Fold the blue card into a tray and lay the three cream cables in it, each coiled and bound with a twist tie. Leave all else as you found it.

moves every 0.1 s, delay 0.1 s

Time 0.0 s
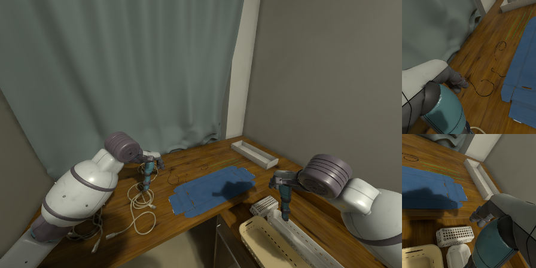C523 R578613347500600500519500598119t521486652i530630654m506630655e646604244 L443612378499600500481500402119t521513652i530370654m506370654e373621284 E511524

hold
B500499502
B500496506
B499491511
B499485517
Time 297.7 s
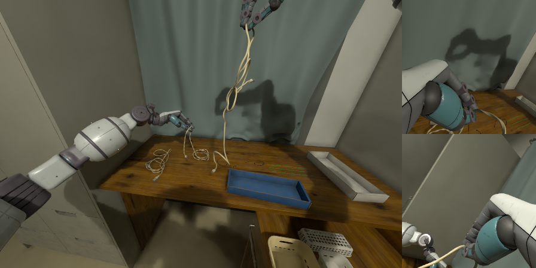C525 R533469368450582528428443540000t520549653i525563655m506561653e632509273 L484572414578559480462520410000t521450653i531438654m506438655e370581313 E514526

L483496469515513517500e483483491
L483497469514512516500e482481490
L484497468513512516500
L485499466512511515500
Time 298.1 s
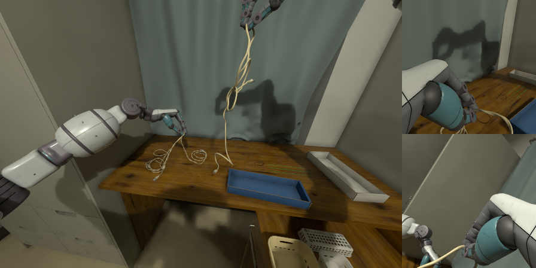C525 R533470368450582528428443540000t520549653i525563655m506561653e632509273 L477571403561578483444527422000t521450653i531438654m506438655e363574308 E514526

L486499465512510514500
L487500465511510512500
L487501464510509511500
L488502463509508511500
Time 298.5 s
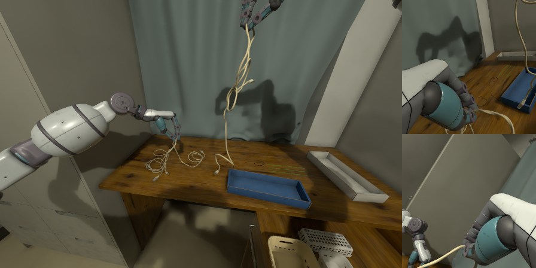C525 R533470368450582528428443540000t520549653i525563655m506561653e632509273 L469572388540591492427527438000t521450653i531438654m506438655e355569302 E514526

L489503463508507510500e481486479
L490504464507507509500e481486478
L490507466506506508500e482486478
L492511470505505507500
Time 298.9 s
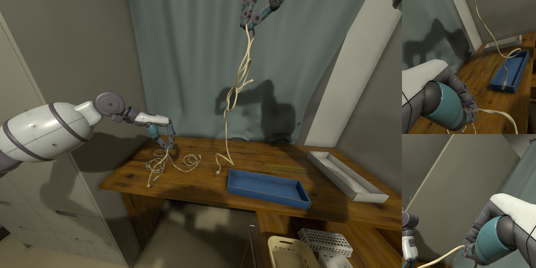C525 R533470368450582528428443540000t520549653i525563655m506561653e632509273 L464573374528596499418523447000t521450653i531438654m506438655e346563292 E514526

R500500500 L493513475504505506500
L494516479504504505500
L495520483503503504500
L496524487502502503500
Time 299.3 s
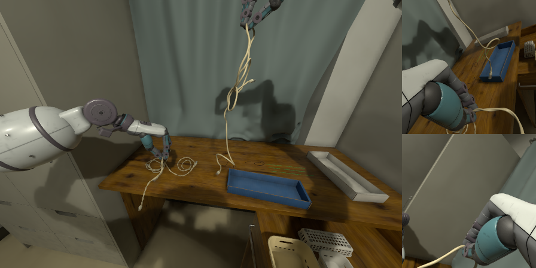C525 R533469368450582528428443540000t520549653i525563655m506561653e632508273 L461580362518598506413519455000t521450653i531438654m506438655e340559284 E514526

L497527491501502502500
L499530495501501501500
L499532499
L500532502
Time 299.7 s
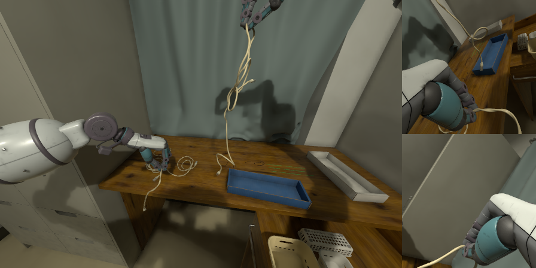C525 R533469368450582528428443540000t520549653i525563655m506561653e632509273 L460591359516598508411518457000t521450653i531438654m506438655e338559279 E514526

L501532504
L501530506
L501527507
L501525509
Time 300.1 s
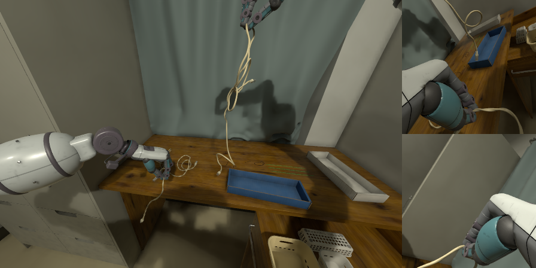C525 R533469368450582528428443540000t520549653i525563655m506561653e632508273 L460603361516598507411518457000t521450653i531438654m506438655e338562279 E514526

L502523511
L503520513e507509509
L503517515
L502515517
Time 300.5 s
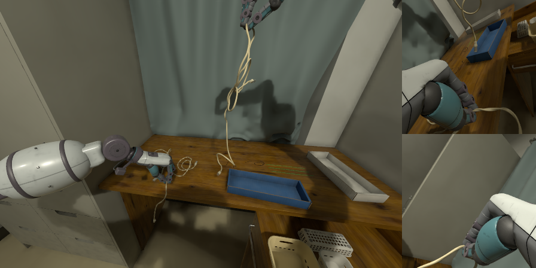C525 R533470368450582528428443540000t520549653i525563655m506561653e632509273 L461614366516598507411517457000t521450653i531438654m506438655e340566281 E514526

L503515518
L503513519
L503512519
L503512519
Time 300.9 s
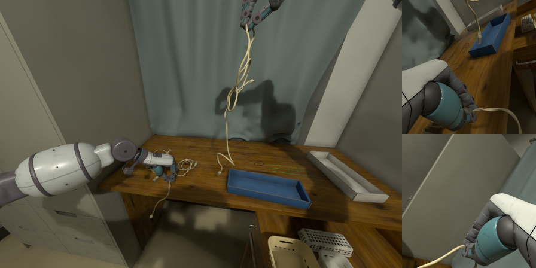C525 R533470368450582528428443540000t520549653i525563655m506561653e632509273 L462620374516598507411517457000t521450653i531438654m506438655e344571286 E514526

L503511518
L502507512
hold
hold
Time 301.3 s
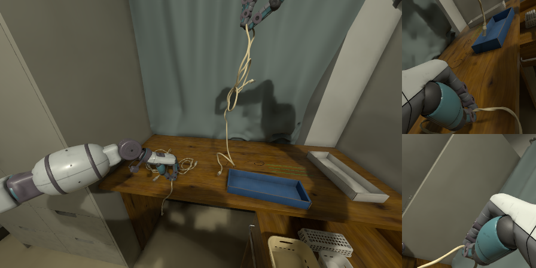C525 R533470368450582528428443540000t520549653i525563655m506561653e632509273 L463623380516598507411517457000t521450653i531438654m506438655e348576290 E514526

hold
hold
hold
R500500500
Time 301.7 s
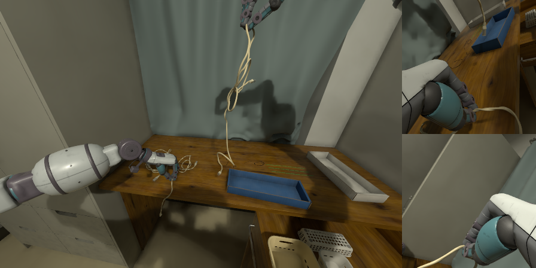C525 R533470368450582528428443540000t520549653i525563655m506561653e632509273 L463623380516598508411518457000t521450653i531438654m506438655e348576290 E514526

hold
hold
hold
hold
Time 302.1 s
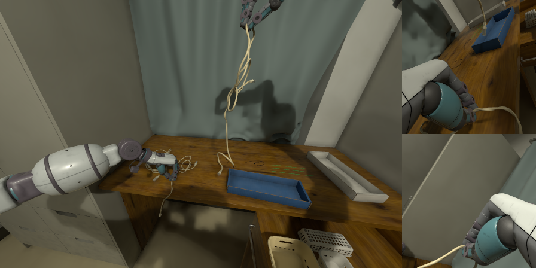C525 R533470368450582528428443540000t520549653i525563655m506561653e632509273 L463623380516598508411518457000t521450653i531438654m506438655e348576290 E514526

hold
L505502509
L509504518
L512505523
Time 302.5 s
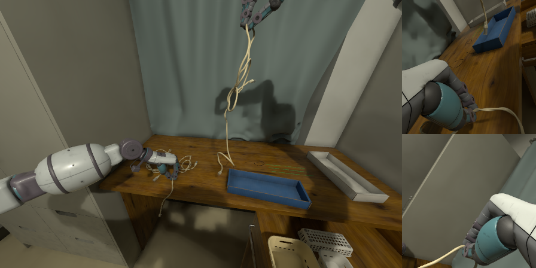C525 R533469368450582528428443540000t520549653i525563655m506561653e633509273 L464624382516598508411518457000t521450653i531438654m506438655e349576291 E514526

L511505523e517508518
L512504523
L511504522
L511505521
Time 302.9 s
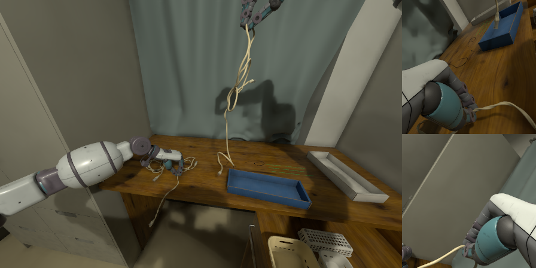C525 R533470368450582528428443540000t520549653i525563655m506561653e632509273 L468626390516598507411517457000t521450653i531438654m506438655e356581298 E514526

L510504521i498513494
L507503514t502485494i498506496m500502497
Lt501502498i499490500m500490499
Lt500514500i499480502m500481501
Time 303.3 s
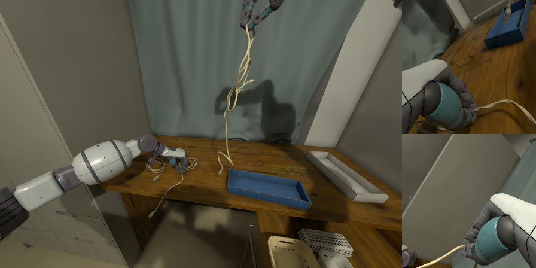C525 R533470368450582528428443540000t520549653i525563655m506561653e632509273 L472627398516598507411517457000t521449653i531437654m506437654e363584304 E514526

R499499499 Lt500518501i499482501m500482501
Lt500516502i499488500m500487501
Lt500506500i499497499m500496499
Lt500501500
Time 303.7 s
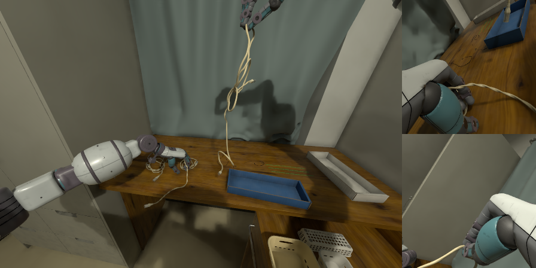C525 R532470368450582528428443540000t520549653i525563655m506561653e632509273 L472627398516598508411517457028t521466653i530418655m506418655e363584304 E514526

Li500501500m500501500
hold
hold
hold
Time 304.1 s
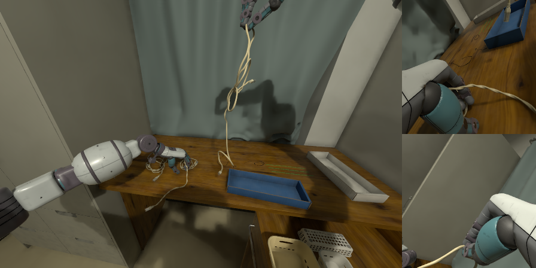C525 R532470368450582528428443540000t520549653i525563655m506561653e632509273 L472627398516598508411517457027t521466653i530418655m506418654e363584304 E514526

hold
hold
hold
hold
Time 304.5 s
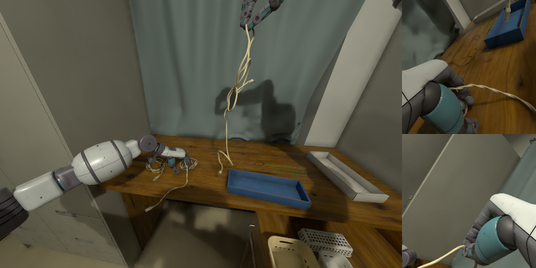C525 R532470368450582528428443540000t520549653i525563655m506561653e632509273 L472627398516598508411517457027t521466653i530418655m506418655e363584304 E514526

hold
hold
L500487499t500504500i500496500m500496500
L501475497t500505500
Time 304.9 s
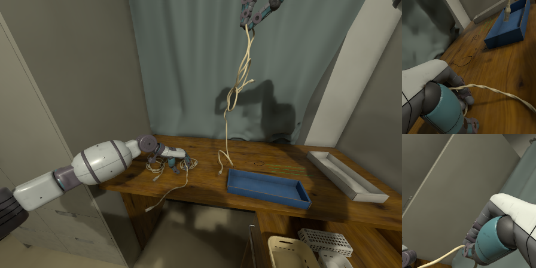C525 R532470368450582528428443540000t520549653i525563655m506561653e632509273 L472627398516598508411517457027t521466653i530418655m506418655e363584304 E514526

L501468496499500499500t500504500i500496500m500496500
L501471495497499498500e497487503
L501472495495496497500e496488501
L502474493493494495500
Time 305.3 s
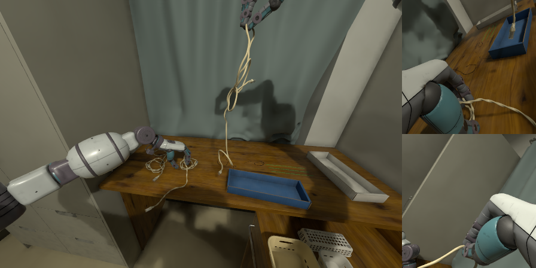C525 R532470368450582528428443540000t520549653i525563655m506561653e632509273 L473616397517598506412518456035t521470653i530414655m506414655e361580305 E514526

L503476491491493493500
L503478490490492491500
L503479490489491491500
L503479490488491491500
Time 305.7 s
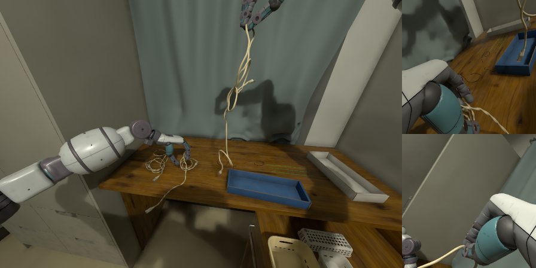C525 R532470368450582528428443540000t520549653i525563655m506561653e632509273 L474605392528596495420520444036t521470653i530414655m506414655e359578304 E514526

L503478490488491491500
L503480489488491491500
L503479489489490490500
L503480490489491491500
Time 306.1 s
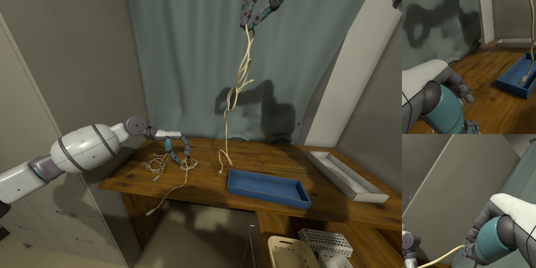C525 R532470368450582528428443540000t520549653i525563655m506561653e632509273 L476596387541590484431519430036t521470653i530414655m506414655e357576301 E514526

L502488493493495495500
L501496497497498498500
hold
hold
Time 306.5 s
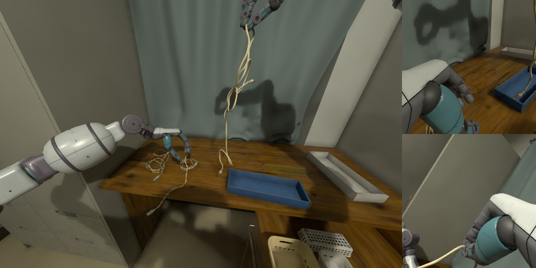C525 R532470368450582528428443540000t520549653i525563655m506561653e632509273 L477591385548585480438517424036t521470653i530414655m506414655e355575299 E514526

hold
hold
hold
L499500500
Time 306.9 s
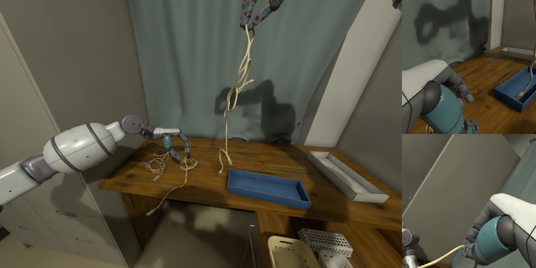C525 R532470368450582528428443540000t520549653i525563655m506561653e632509273 L477591385548585480438517424036t521470653i530414655m506414655e355575299 E514526

hold
hold
hold
hold
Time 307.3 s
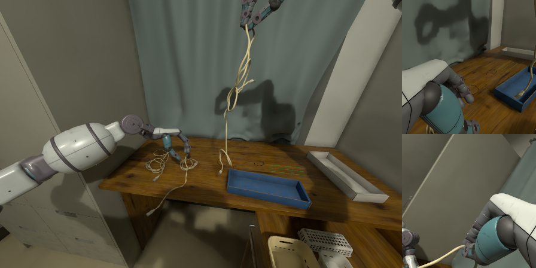C525 R532470368450582528428443540000t520549653i525563655m506561653e632509273 L477591385548585480438517424036t521470653i530414655m506414655e355575299 E514526

hold
L509501490500495491500e490500488
L519502480500490482500e482503476
L523503473500487478500e480504472
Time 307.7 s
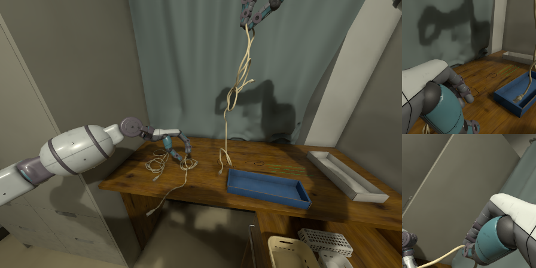C525 R533470368450582528428443540000t520549653i525563655m506561653e632508273 L480591382556581482443522421036t521470653i530414655m506414655e353575297 E514526

L522501474501487478500
L519502477500490481500
L517502481500492484500e494511485
L516503483500492486500e500524486
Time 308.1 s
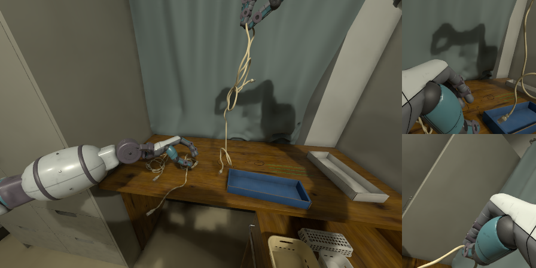C525 R532469368450582528428443540000t520549653i525563655m506561653e632508273 L489590373578562493465535413036t521470653i530414655m506414655e346576288 E514526

L517503483500493486500e506539485
L517503484500494487500e512551484
L517503485500493488500e519559482
L519504487500493489500
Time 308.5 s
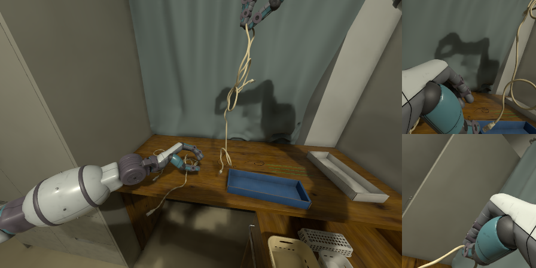C525 R532469368450582528428443540000t520549653i525563655m506561653e632509273 L496591368588548501479540411036t521470653i530414655m506414655e348590281 E514526

L522505490500494489500
L523508494500496492500
L523508498500498496500
R500500500 L523507501
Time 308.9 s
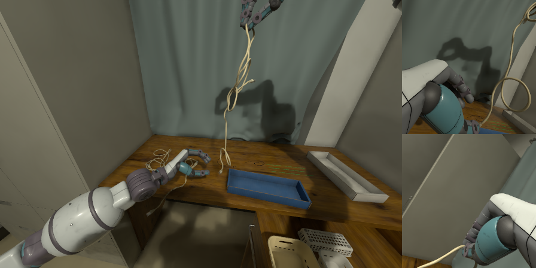C525 R532470368450582528428443540000t520549653i525563655m506561653e632509273 L506593364593535509493542410036t521470653i530414655m506414655e361617274 E514526

L522508502
L515505501
hold
L501501500500499500500
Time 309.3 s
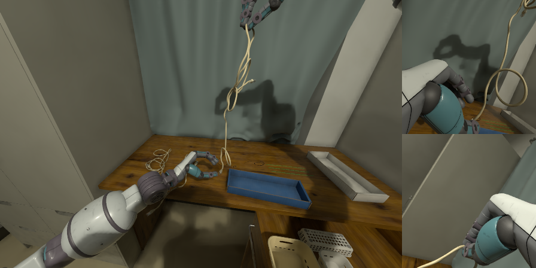C525 R532470368450582528428443540000t520549653i525563655m506561653e632508273 L513595364593534509493542410036t521470653i530414655m506414655e370626275 E514526

hold
hold
hold
hold
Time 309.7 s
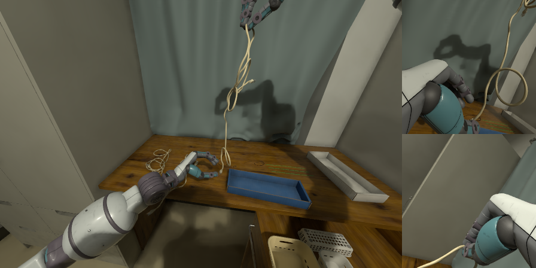C525 R532470368450582528428443540000t520549653i525563655m506561653e632509273 L513595364593534510494542410036t521470653i530414655m506414655e371627275 E514526

hold
L505499499497499499500
L511498499495498499500
L514498499494498499500
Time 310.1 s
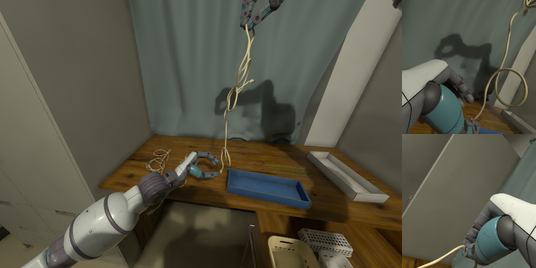C525 R532470368450582528428443540000t520549653i525563655m506561653e633509273 L515595364594534509495540408036t521470653i530414655m506414655e373628275 E514526

L513497499495498500500
L508499499496499500500
hold
L500500500500500500500
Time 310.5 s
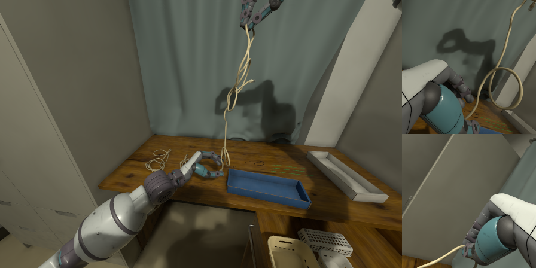C525 R532470368450582528428443540000t520549653i525563655m506561653e632509273 L519594364594534509497534406036t521470653i530414655m506414655e380633276 E514526

Lt500497500i500502500m500502500
Lt500494500i500505500m500505500
Lm500505500
Lt500495500i500505500m500505500
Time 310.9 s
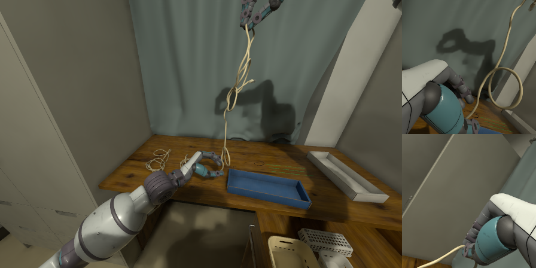C525 R532470368450582528428443540000t520549653i525563655m506561653e632509273 L519594364594534509497534406032t521468653i530416655m506416655e380633276 E514526

Lt500496500i500505500m500505500
Lt500496500i500505500m500505500
Lt500496500i500505500m500505500
Lt500496500i500505500m500505500
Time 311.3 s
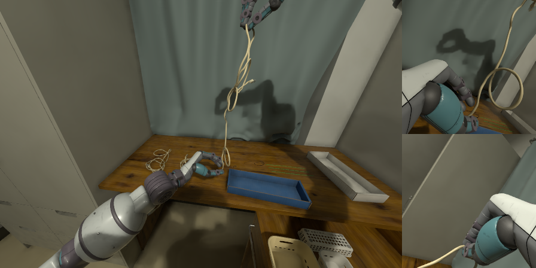C525 R532470368450582528428443540000t520549653i525563655m506561653e632509273 L519594364594534509497534406019t521462653i530422655m506422655e380633276 E514526

Lt500496500i500505500m500505500
Lt500496500i500506500m500505500
Lt500496500i500506500m500506500
Lt500496500i500506500m500506500
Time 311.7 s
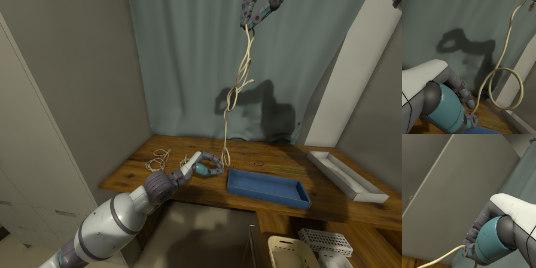C525 R532470368450582528428443540000t520549653i525563655m506561653e632509273 L519594364594534509497534406007t522457653i530429655m506429655e380633276 E514526

Lt500496500i500506500m500506500
Lt500496500i500506500m500506500
Lt500495500i500507499m500506500
Lt500495500
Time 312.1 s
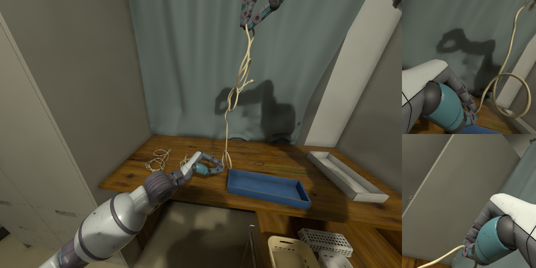C525 R532470368450582528428443540000t520549653i525563655m506561653e632509273 L519594364594534509497534406000t522453653i530434655m506435655e380633276 E514526

Lt500494500
Lt500493499
Lt500492498i500506498m500502499
Lt502481493i499513495m501506497
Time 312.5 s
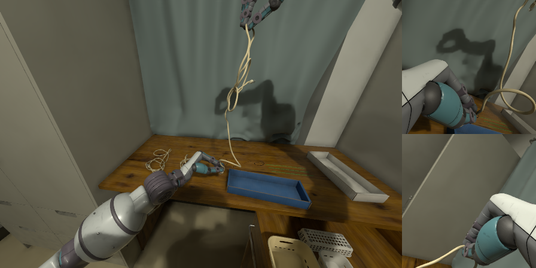C525 R532470368450582528428443540000t520549653i525563655m506561653e632509273 L519594364594534509497534406000t521451654i530437655m506439655e380633276 E514526

Lt504471487i499520491m501509494
Lt504469486i498522490m501509494
Lm501509495
hold
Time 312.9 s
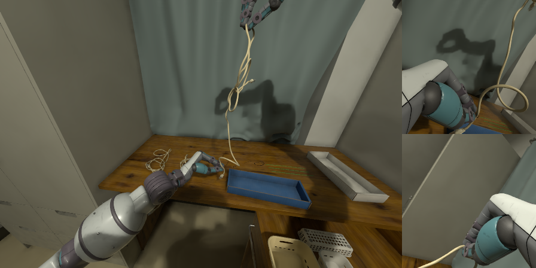C525 R532470368450582528428443540000t520549653i525563655m506561653e632509273 L519594364594534509497534406000t520448653i530438655m506441653e380633276 E514526

Lm501508496
hold
hold
hold
